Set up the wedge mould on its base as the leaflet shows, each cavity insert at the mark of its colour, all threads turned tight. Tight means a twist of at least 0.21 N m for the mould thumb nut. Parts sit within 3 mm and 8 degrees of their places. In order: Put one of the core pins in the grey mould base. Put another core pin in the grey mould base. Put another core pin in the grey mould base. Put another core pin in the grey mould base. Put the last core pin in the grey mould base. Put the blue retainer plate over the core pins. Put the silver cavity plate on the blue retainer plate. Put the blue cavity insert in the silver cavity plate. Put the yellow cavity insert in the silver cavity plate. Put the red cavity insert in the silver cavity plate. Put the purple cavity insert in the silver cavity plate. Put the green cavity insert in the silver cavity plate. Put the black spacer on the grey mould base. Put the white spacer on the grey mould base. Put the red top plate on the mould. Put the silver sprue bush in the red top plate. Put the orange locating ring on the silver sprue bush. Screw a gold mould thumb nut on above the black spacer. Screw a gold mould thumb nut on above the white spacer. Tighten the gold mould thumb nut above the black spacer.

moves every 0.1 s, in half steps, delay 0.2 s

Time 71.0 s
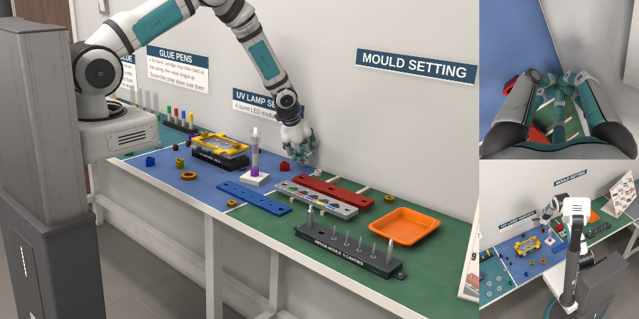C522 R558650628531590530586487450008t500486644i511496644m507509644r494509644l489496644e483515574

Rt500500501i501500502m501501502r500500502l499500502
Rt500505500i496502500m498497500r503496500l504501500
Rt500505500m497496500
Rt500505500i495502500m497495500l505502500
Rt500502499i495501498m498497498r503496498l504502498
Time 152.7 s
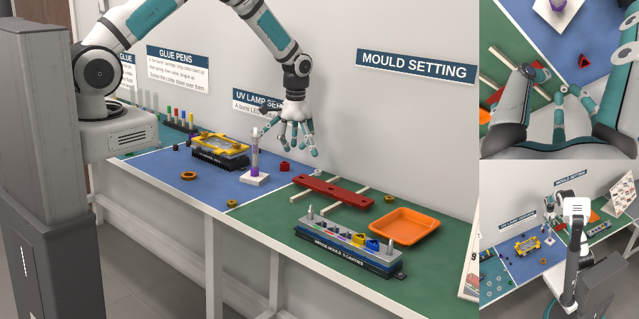C522 R547633606500600499572500569036t500474646i613464629m515521647r485521646l387464629e479505568

hold
R501498496
R501500494
hold
R498498498
hold
Rm500499500r501500500
R496488510t500502499m498498499r501498499
R492474525500498500500t500500501m500499500r501500500
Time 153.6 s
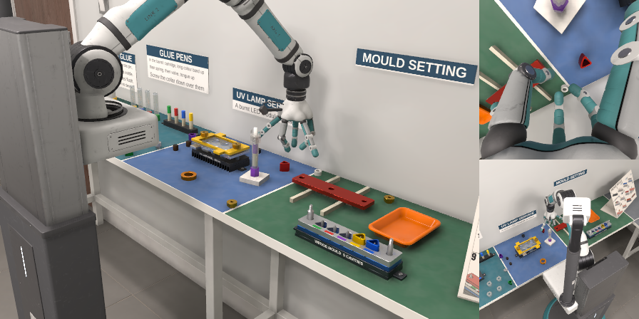C522 R547633606500600500572500569036t500474646i613464629m515521647r485521646l387464629e479505567

R485478542500478500500t500500501
R480494555500454500500
R483512550500436500500
R488526536502428500500
R492540523502426500500
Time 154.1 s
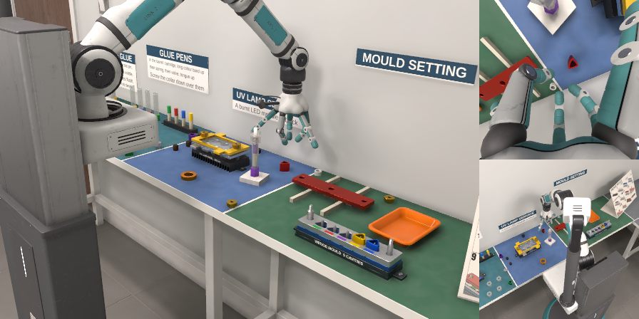C522 R544631616500600499554500584035t500475647i613464629m515520647r486521646l387464629e477506572

R496548513500428500500
R497550506500450500500
R498546502502478500500
R498530498502494500500
R498512498
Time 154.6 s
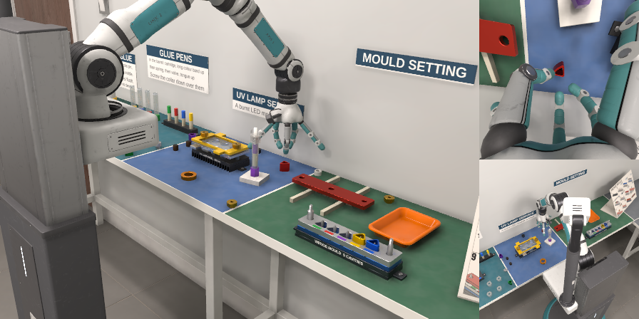C522 R542643622500600500499500600035t500475647i613464629m515520647r486521646l387464629e480514577

R498500498500500498500
hold
hold
hold
hold
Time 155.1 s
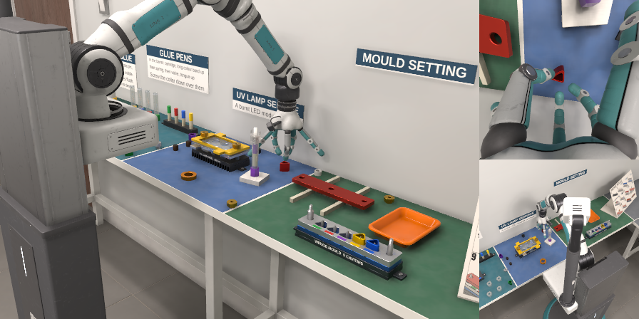C522 R542646622500600500497500600035t500475647i613464629m515520647r486521646l387464629e481514577

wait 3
R500500498
hold
R500504498
R500522500
R500538500
R500534500
R500520498
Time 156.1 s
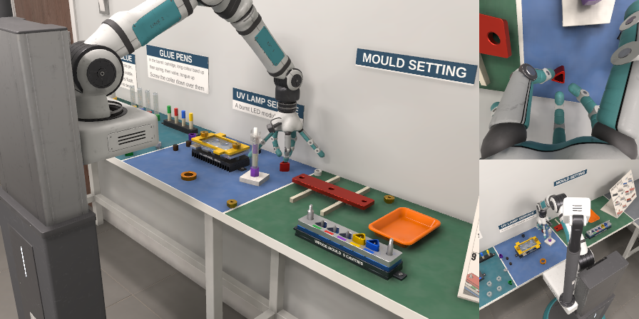C522 R542648622500600500497500600035t500475647i613464629m515520647r486521646l387464629e481516578

hold
R498500498
hold
hold
Rt500503500m498498500r501498500
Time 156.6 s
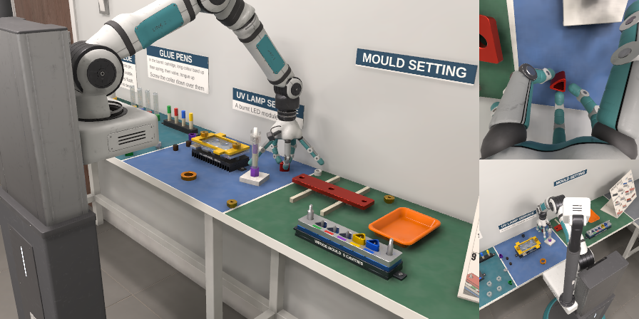C522 R543654622500600500497500600035t500475647i613464629m515520647r486521646l387464629e483520579

Rt500506500m497496500r502496500
Rm497496500
Rt500506500m497496500r503496500
Rt500506500m497496500r503496500
Rt500506500m496496500r503496500
Rt500506500m496496500r503496500
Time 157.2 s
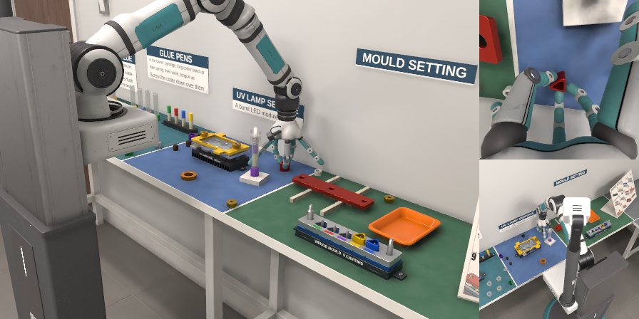C522 R543654622500600500497500600023t500482647i613464629m512516647r488517647l387464629e483520579

Rt500504497m497497498r502497498
R500500498500500502500t500510494i496501504m495493495r505493495l502501502
Rt500515490i494502505m492489491r508489492l506502505
Ri494502505m491488492l506502505
Ri494502505m491489492r509490493l506502505
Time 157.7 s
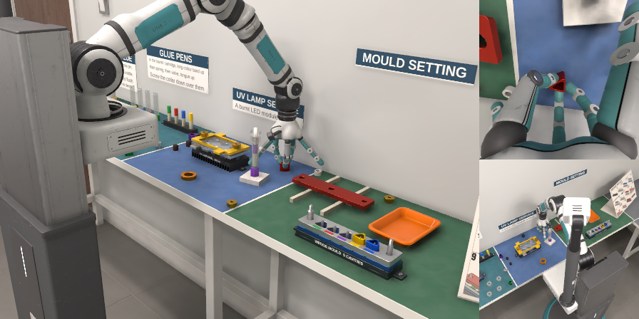C522 R543654622499600500497500600017t500486647i610464632m510514647r489514646l389464631e483520579

R498492498i494502505l506502505
R498476498i494502505l506502505
R498454498i494502504l506502504
R498428498500502500500i495502503l505502504
R500404500500506500500
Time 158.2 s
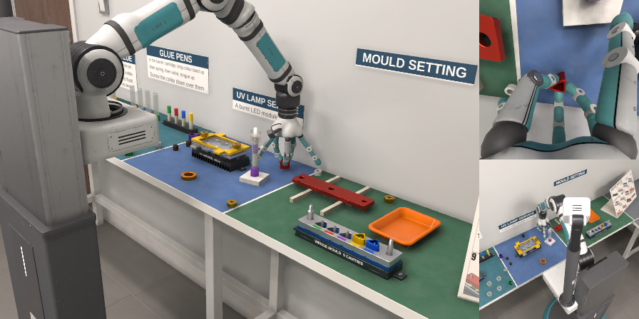C522 R542649622499600500497500600016t500486646i601467639m511513646r489514646l399467639e482517578

R500384500500510500500i495501503r510491493l504501502
R499380496500514500500i494501503l500499500
R502394488500514500500
R505414472500512502500i497501502m490490492l501500500
R510432441500514502500i497501502l499500500
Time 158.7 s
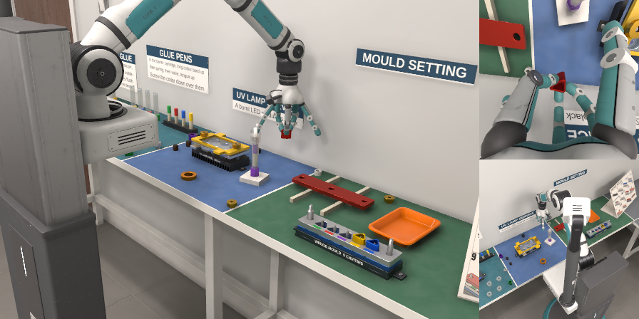C522 R543620621500600500507500600016t500486646i593469643m511513646r489514646l401467641e473501571

R514450409500516500500
R517470387500518500500i499501500r510491493l502501501
R519484375500520500500
R522494372500522500500
R520498372498522502500i499500500l503501502
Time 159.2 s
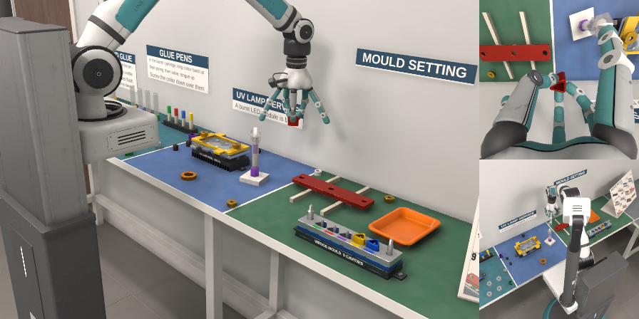C522 R547608596500600501523499597016t500486646i590471645m511513646r489514646l404469642e469491558

R520500374498522502500
R520498374498522500500
R520498374498522500500
R520498374500522500500m489491492r511491492
R520500374500522500500
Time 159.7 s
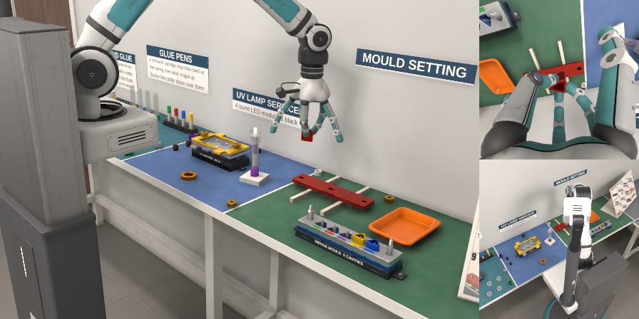C522 R553608561499600500543500590016t500486646i589471645m511513646r489514646l406470644e470489544

R520498374498522500500
R520498374498520500500
R520502374498520500500
R517514377498518500500
R515530389498516500500
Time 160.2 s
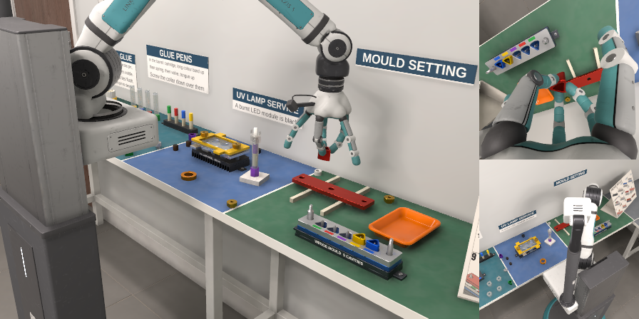C522 R559609526499600501561500580016t500486646i589471645m511514646r490514646l407470644e474491530

R510546417500514500500
R507564448500512498500t500512493m488491492l499500499
R504584476498510498500
R499592494498510500500
R498580502r512492493l502501501
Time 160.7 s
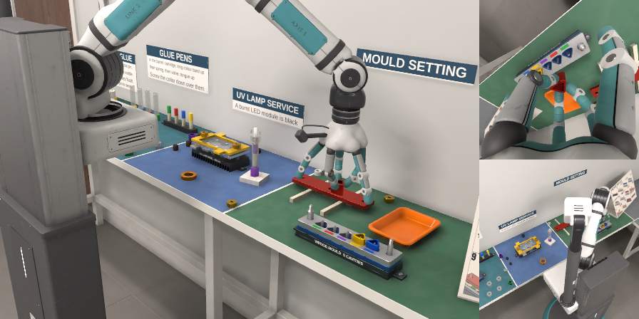C522 R562622506499600501570500572016t500486646i589471645m510514646r490514646l407470644e481497522

R496556501
R496526501
hold
hold
hold
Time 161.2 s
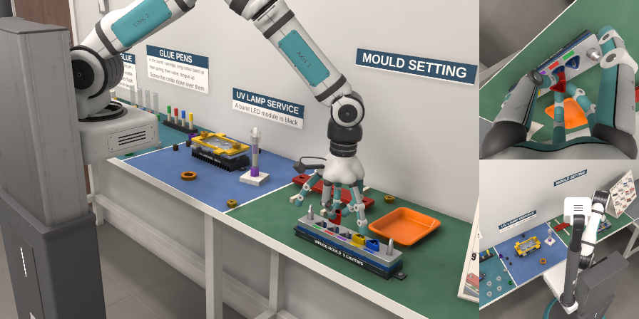C522 R562638506499600500572500569016t500486646i589471645m510514646r490514646l408470644e488506520

hold
hold
R496496501
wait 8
R498498502500502500500m487491492r513492492l502500500
R496502499500504500500
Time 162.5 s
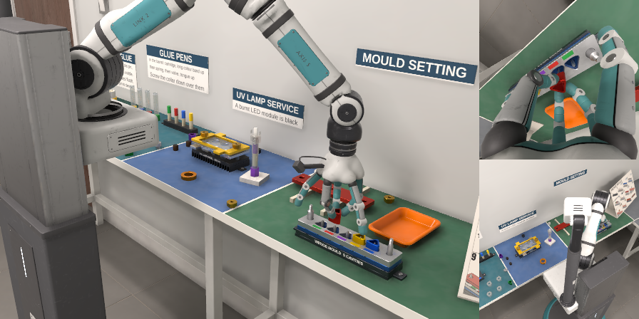C522 R562637506499600500572500569016t500486646i589471645m510514646r490514646l408470644e488506520

R494508499500504500500
R496510499l501500501
R498508500
R498508500
R496508499
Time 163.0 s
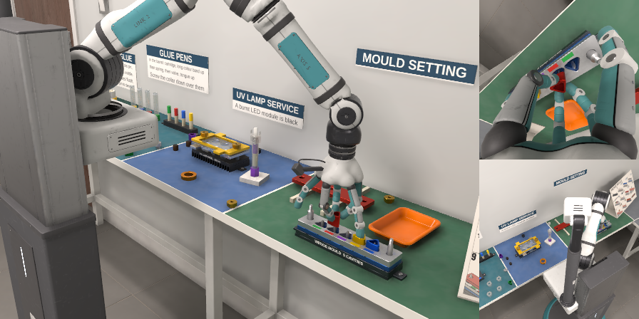C522 R562640506499600500574501568016t500486646i589471645m510514646r490515646l410471645e489507520

R496508499
R498508502
R498508502
R498508500
R498508500
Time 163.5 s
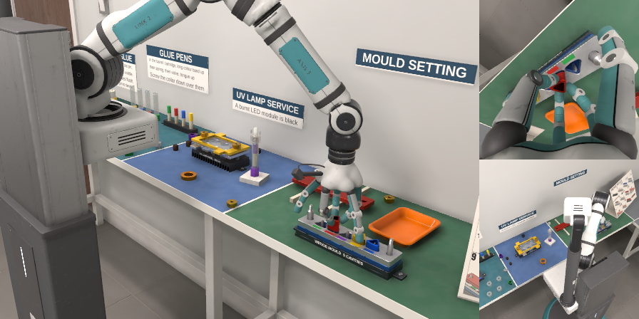C522 R561643506499600500574501568016t500486646i589471645m510514646r490515646l411471645e490509520

R498508500
R498508500
R496508499
R496504501
hold
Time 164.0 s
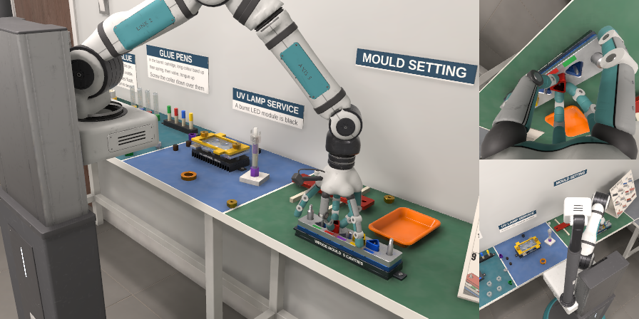C522 R562646506499600500574501568016t500486646i589471645m511514646r490515646l411471645e491511519

Rt500511494m486491492r513492492
R498498500
Rt500508495m491492494r509493494
Rt500503498m496498498r504498498
Rt500499500m500500499r500501500
Rm500501500
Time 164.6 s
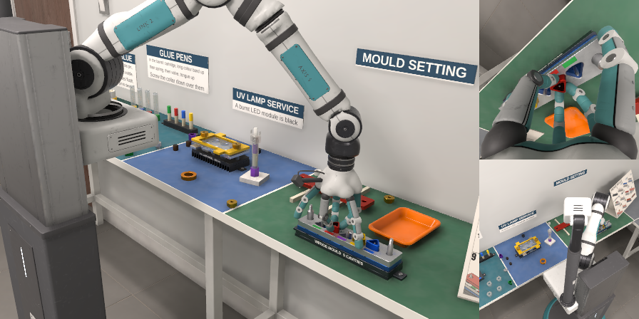C522 R562646506499600500574500568017t500486646i589471645m511514647r490515646l411471645e492511519

Rt500499500m500501500r500501500
Rm500501500r500501500
Rt500497500m501502500r499502500
Rt500492500i508498496m503506499r496506499l492498496
Rt500492500i515495491m503506500r496505500l487496492
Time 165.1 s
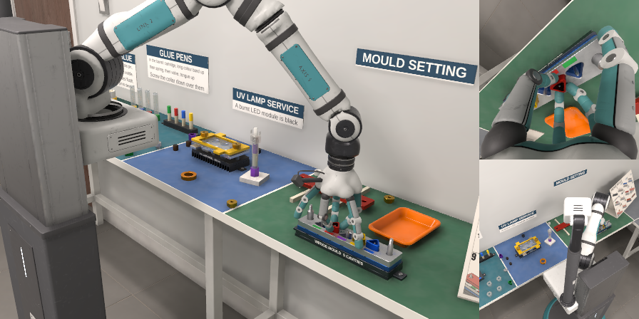C522 R562646506499600500574500568022t500484646i589471645m512516647r488517647l411471645e492511519

Rt500494500i516495490m502504500l484495489
Ri514495490r499500500l485495489
Ri509497493r500499500
R498494502t500499500i507498495l493498494
R498480502l496499496
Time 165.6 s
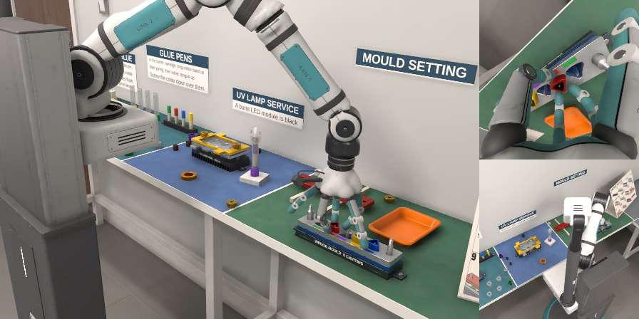C522 R562646506499600500574500568035t500475646i608465633m515521646r485521646l392465633e492511519

R496460499i502499498
R496432499
R496412501i502499498
R491414507
R479428515
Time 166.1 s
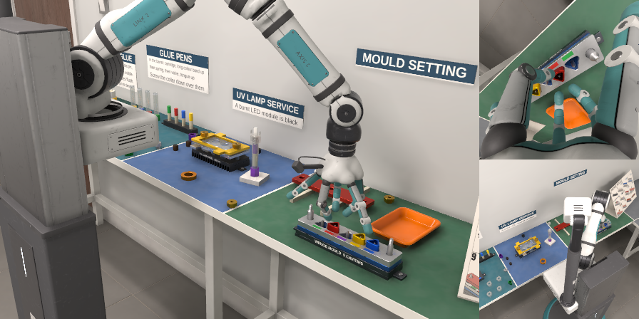C522 R561633506499600500574500568035t500475646i611464631m515521646r485520646l388464629e486503520

R451448534500496500500i501500499
R424468554500490500500
R405484569500482500500
R396494575500476500500
R393498577500472500500
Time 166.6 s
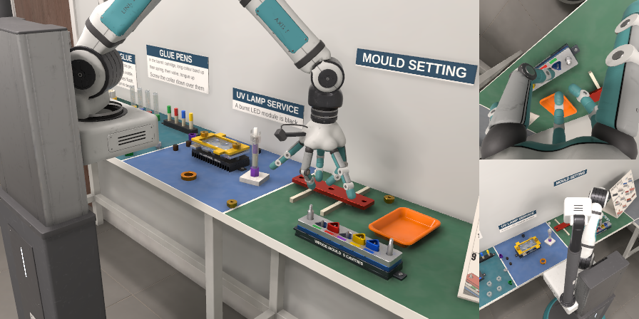C522 R549621516500600500570500571035t500475646i612464630m515521646r485520646l388464629e475492525

R393498577500468500500i502499498
R395498579502466502500
R399498582502464502500
R406498587502462500500i501500499
R413500595500460500500
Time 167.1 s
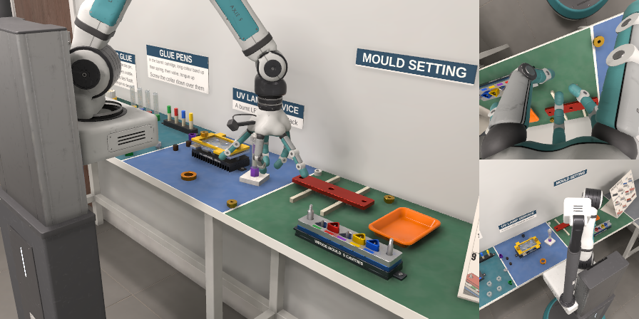C522 R517620540500600500543500590035t500475646i613463629m515521646r485520646l388464629e454478535

R423500604500460502500
R434498612502458502500
R440498615502456500500
R440500613502456500500i502499498
R436500613502456502500
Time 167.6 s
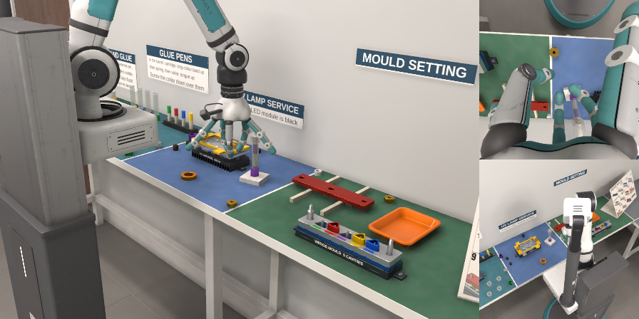C522 R497620569501600499505501600035t500475646i611464631m515521646r485520646l388464629e442475544

R430498610504456503500
R430498610504456501500i501500499
R434498612502456500500
R445498618502456502500
R457500622502458502500
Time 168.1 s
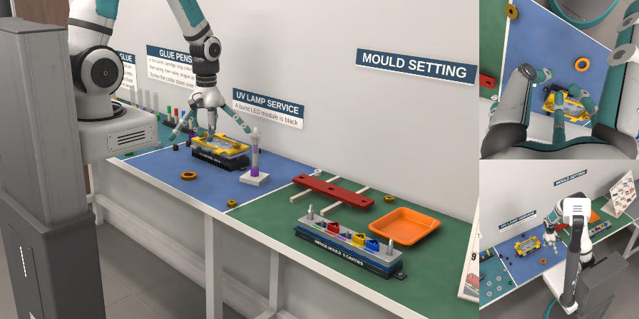C522 R480620596501600499467501594035t500475646i613463629m515521646r485520646l388464629e438475551

R468500626502458502500
R476498630502458502500
R480498628502460500500
R482498629504462501500
R484498629504464501500
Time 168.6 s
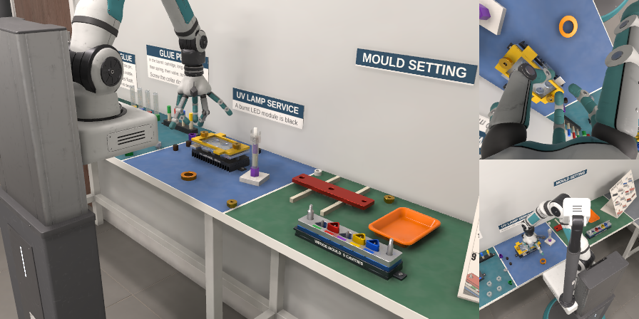C522 R469620634501600499430501571035t500475646i611464631m515521646r485520646l388464629e438483572

R484498629502466500500
R482498627502470500500
R481500625502472500500
R481504623502476500500
R484510617502482500500
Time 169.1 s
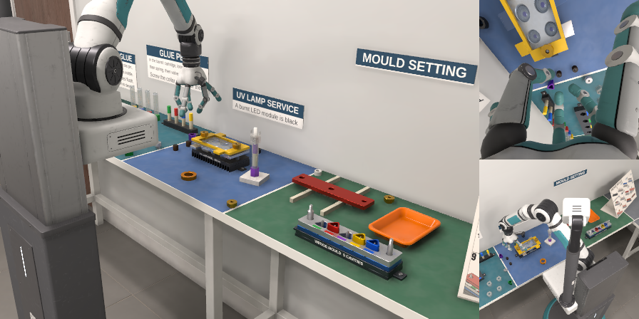C522 R463621670500600500411500546035t500475646i611464631m515521646r485520646l388464629e438497592

R489526587502490500500
R493546554
R496572522
R499588504
R500582498
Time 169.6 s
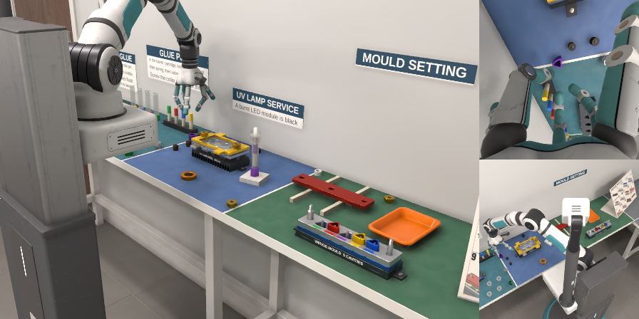C522 R461629691500600500407500538035t500475646i611464631m515521646r485520646l388464629e438512605

R501564496
R501534496
R501508496
hold
hold
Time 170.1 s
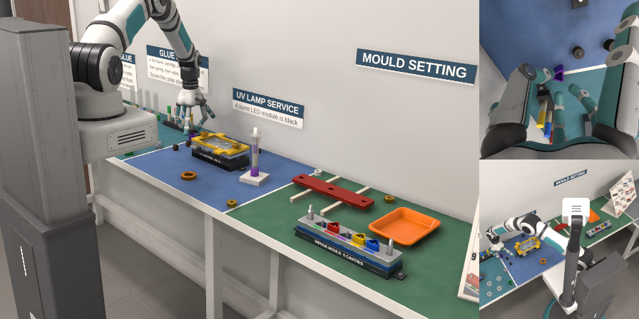C522 R461646691500600500407500538035t500475646i611464631m515521646r485520646l388464629e439523611

hold
hold
R501498496
hold
R501498496
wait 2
R502518498500496500500
R502536498500494500500
R502534498500496500500
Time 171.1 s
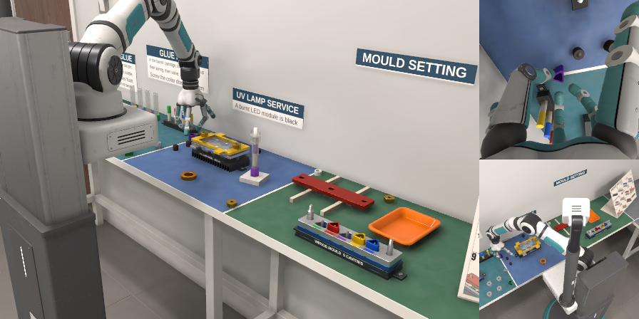C522 R461646691500600500407500538035t500475646i611464631m515521646r485520646l388464629e440524611

R500520500
R498508498
R499502496
hold
hold
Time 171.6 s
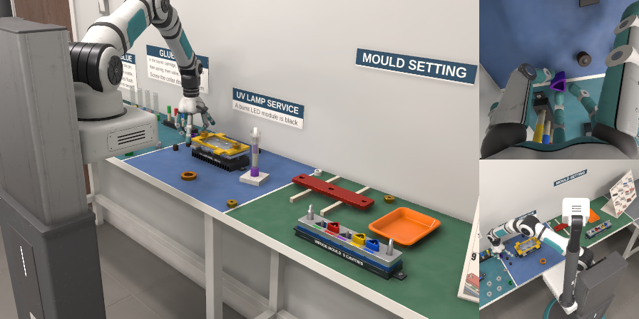C522 R461654691500600500406500535035t500475646i611464631m515521646r485520646l388464629e440528613

Rt500503500m498497500r502498500
Rt500504500m497496500r503497500
Rt500504500r503497500
Rt500504500m497496500r502496500
Rt500504500m497496500r502496500
Rt500504500m497496500r502496500
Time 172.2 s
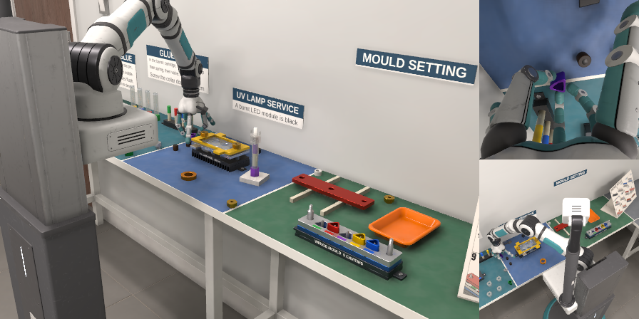C522 R461654691500600500406500535026t500479646i611464631m512517647r488517646l388464629e440528613

Rt500504500m497496500r503496500
Rt500504500m498497500r503496500
Rt500503498i501500499m498497498r502498498
Rt500508495i499500501m495493495r505494495l501500502
Rt500513491i496501504m492489492r508490492l504501504
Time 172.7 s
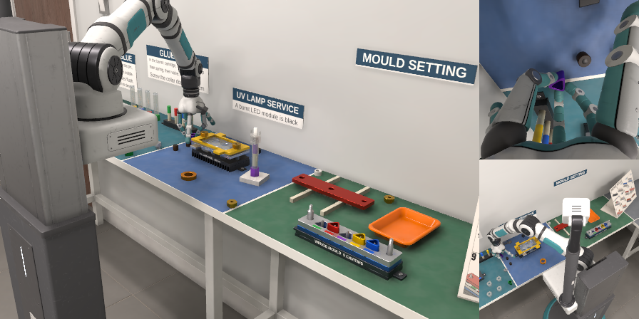C522 R461653691500600500406500535019t500483647i611464631m510514648r489514647l388464629e440528613

Rt500514492i493502505m492489492l506502505
Ri493502506m491490493l506502505
Ri494502505r508490493l506502505
R500488498i494502504l506502505
R500472498l506502504
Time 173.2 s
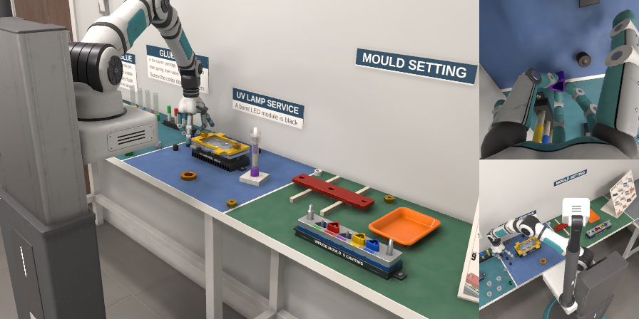C522 R461654691500600500406500535016t500484645i604466637m510513646r490513646l394466635e440528613

R500446498l506502504
R500420498i495502503l506502504
R500398498500504500500i494502503l507502504
R499382496500512500500i494502503r509491493l507502504
R501380496500516500500
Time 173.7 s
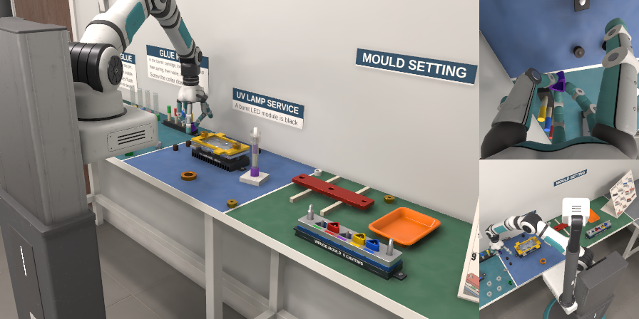C522 R461637691500600500407500536016t500484645i595469642m510513646r489513646l403469641e439518608

R501394492500516500500i496501502m490491493l505502503
R508416475500516502500
R519436448498516502500
R528456418498520500500
R536474395500524500500
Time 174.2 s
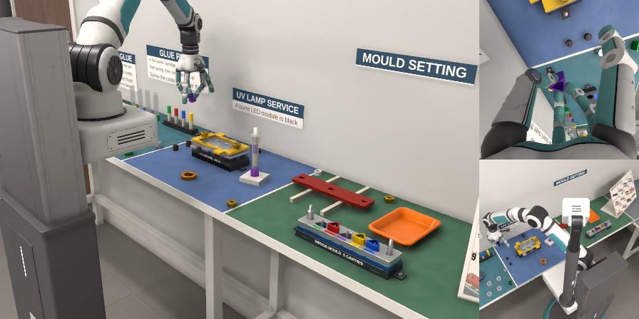C522 R463611686500600500414500550016t500484645i590471645m510513646r490513646l410471645e438502598

R541488381500526500500
R541496379500526500500
R543498380498528500500
R543498380498530500500
R541498379500530500500
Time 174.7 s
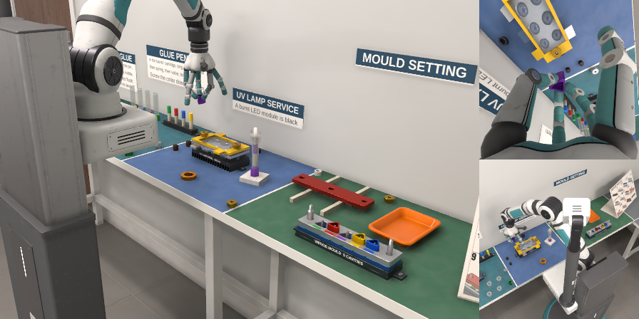C522 R474608655500600501429500570016t500484645i589471645m510513646r490513646l411471645e440487578

R541498377500530500500
R543498378498532500500
R543498380498532500500
R543498380498532500500
R543498380498532500500
